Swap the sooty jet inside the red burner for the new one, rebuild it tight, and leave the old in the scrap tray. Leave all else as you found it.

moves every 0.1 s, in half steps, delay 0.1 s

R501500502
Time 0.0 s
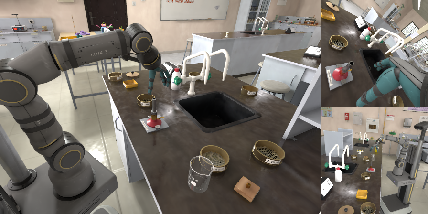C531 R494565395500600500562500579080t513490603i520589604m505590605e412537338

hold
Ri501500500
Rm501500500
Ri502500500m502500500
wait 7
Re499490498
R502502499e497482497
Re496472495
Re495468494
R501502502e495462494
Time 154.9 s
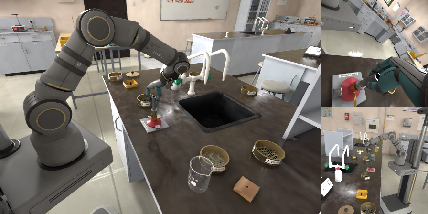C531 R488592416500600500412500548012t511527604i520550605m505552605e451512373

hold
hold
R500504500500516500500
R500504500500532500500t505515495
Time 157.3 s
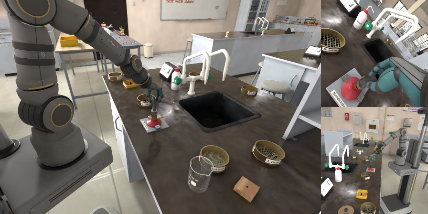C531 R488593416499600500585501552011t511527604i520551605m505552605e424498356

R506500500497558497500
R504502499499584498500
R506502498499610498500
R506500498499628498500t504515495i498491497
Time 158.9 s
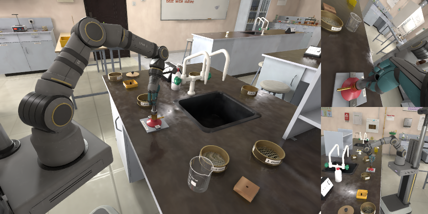C531 R489593415502600501449502414012t512526604i519550605m505550605e441522393

hold
hold
hold
R500500500500502500500
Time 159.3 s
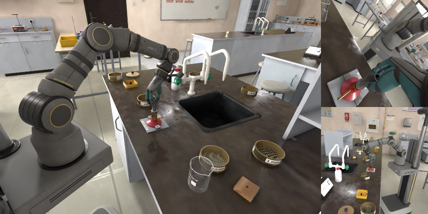C531 R489593415500600500428500431012t512526604i519550605m505550605e444524393

hold
Ri499493497m500496499
R500500500500498500500t502510497i499495498m500498499
R500500500500494500500t500502500i500499500m500499500
R500498500500486500500t500499500i500501500m500501500
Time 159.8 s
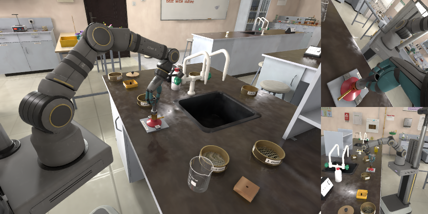C531 R489593415501600500427500431012t512526604i520550605m505551605e444524393

R500498500500474500500t500498500i500501500m500501500
R502498499500456500500t500498500i500502500m500502500
R502498499500434500500t500498500i500502500m500503500
R502500499500410500500t500494500i500508500m500507500
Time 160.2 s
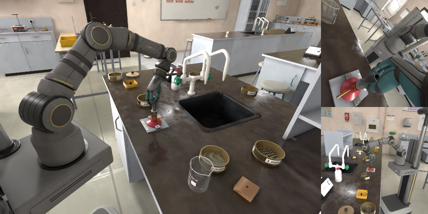C531 R489593415501600500443501418017t512523604i520553605m505553605e441523394

R502500499500386500500t500495500i500507500
R502498499500368500500t501497500m500505500
R503498500500356500500
R503498500500350500500
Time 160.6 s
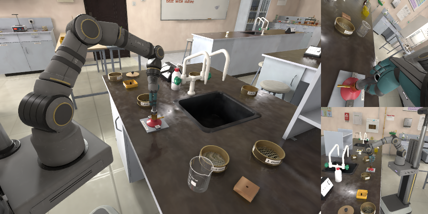C531 R489593415500600501506501400028t513519604i520560605m506560605e432516390

R503498500499348498500
R501498502499348498500
R500500503499348498500
R500500503498348501500
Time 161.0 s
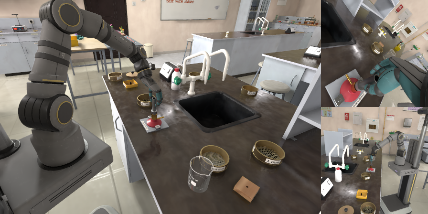C531 R489592415500600501571500430029t513518604i520560605m506560605e426507381

R500502503498348501500
R498500501500356500500
R498500501502378499500
R497500503503400500500
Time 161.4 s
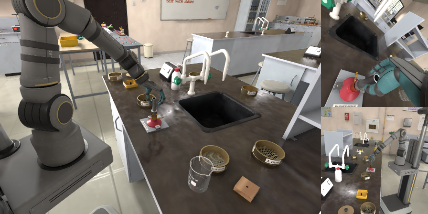C531 R489593415500600500599500512029t513518604i520560605m506560605e424499361

R497500503501416502500
R498500501501426502500
R503498500500436500500
R504498499502446499500
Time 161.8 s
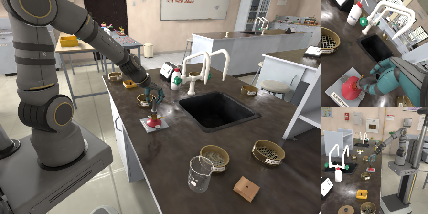C531 R488593416498600500587502549029t513518604i520560605m506560605e424499357

R506498500500452497500
R503498500500456497500
R501498502500456497500
R501498502502456499500
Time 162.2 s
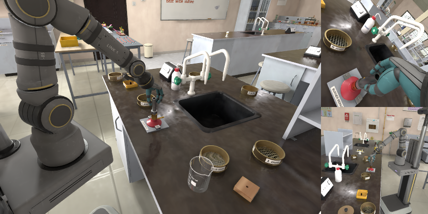C531 R489593415499600499572501570029t513518604i520560605m506560605e424498355

R503498503501446502500
R501498504501422502500
R501498504503398500500
R501498504504374499500
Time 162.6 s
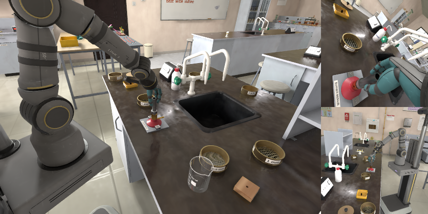C531 R489593415499600498546502589029t513518604i520560605m506560605e427499357

R503496503504360499500
R501498502504352499500
R500498500503350500500
R497500497501348502500
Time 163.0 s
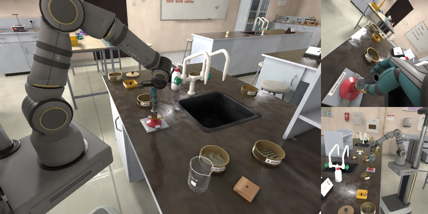C531 R489593416501600500463501593029t513518604i520560605m506560605e440505366

R497500497500348503500
R499500496498348501500
R500500497498350501500
R500500497500350500500
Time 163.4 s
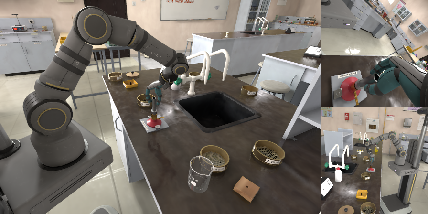C531 R489593416501600500410501544029t513518604i520560605m506560605e449512373

R500500497500352503500
R502500499500368503500
R502498499498386501500
R499500498498402501500e516512497
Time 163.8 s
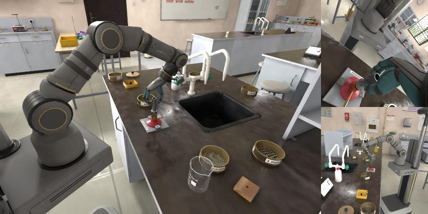C531 R489593415500600500405500468029t513518604i520560605m506560605e454520381

R499498498500422500500e529506476
R503498500500450500500
hold
hold
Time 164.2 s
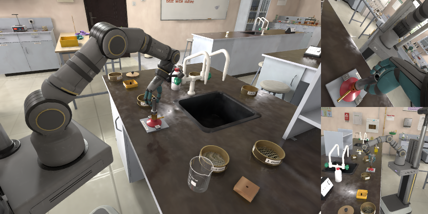C531 R489593415500600500426500433029t513518604i520560605m506560605e457522380

hold
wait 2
R500500497502504499500t500505500i500495500m500495500
R500500497500510500500m500490500
R500498497500522500500t500505500i500495500m500495500
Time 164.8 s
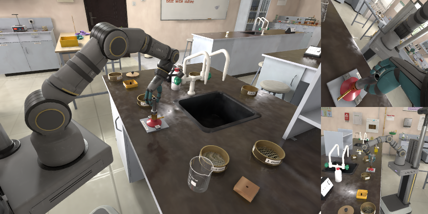C531 R489593416500600500427500432027t513519604i520559605m506559605e458522379

R500498497500538500500t500504500i500495500m500495500
R502498499500560500500t500504500i500495500m500497500
R500500497500582500500t500501500i500499500m500499500
R500500500500608500500t501507498i500498499m500497498
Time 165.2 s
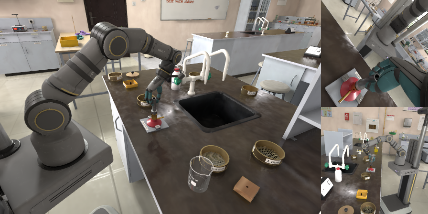C531 R489593415501600500416500445016t513524605i520552605m506552605e458522378

R500500500500628500500t502513496i499496498m499494497
R500498500501642502500t502515495i499495498m499493497
R500498500501650502500t502516495i499494498m499492497
R498498501501652502500t502515495
